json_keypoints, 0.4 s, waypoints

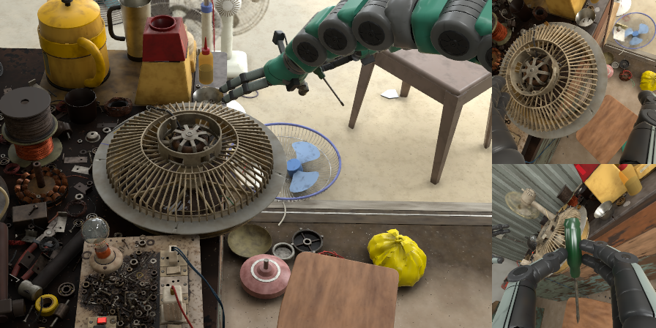R 756 -252 158, 76 60 -26, 29 -66 -70, 16, tips 0 -17 145, 12 15 146, -12 17 147. L 805 30 247, 50 -23 -84, -70 -68 -23, 126, tips 0 93 134, 12 -92 135, -12 -92 135. Camera 435 1195 1163, 24 -70 -67, -94 -35 3
{"right": {"points": [665.6, -324.8, 188.7, 751.1, -240.7, 170.5, 761.4, -264.0, 145.7], "thumb": [0.0, -16.8, 145.0], "index": [11.5, 14.7, 146.0], "middle": [-11.5, 17.1, 146.6]}, "left": {"points": [745.2, 57.7, 347.7, 753.7, -19.7, 230.7, 856.2, 79.0, 264.2], "thumb": [0.0, 93.4, 133.6], "index": [11.5, -92.1, 134.8], "middle": [-11.5, -92.0, 134.6]}}

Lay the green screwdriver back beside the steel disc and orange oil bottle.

{"right": {"points": [734.8, -362.6, 199.3, 826.2, -302.4, 149.2, 822.3, -313.9, 132.4], "thumb": [0.0, -1.9, 139.0], "index": [11.5, 4.5, 141.7], "middle": [-11.5, 3.1, 141.5]}, "left": {"points": [793.6, 96.6, 320.0, 824.0, 4.6, 218.5, 906.0, 123.0, 240.2], "thumb": [0.0, 92.6, 133.6], "index": [11.5, -92.2, 134.7], "middle": [-11.5, -92.1, 134.5]}}
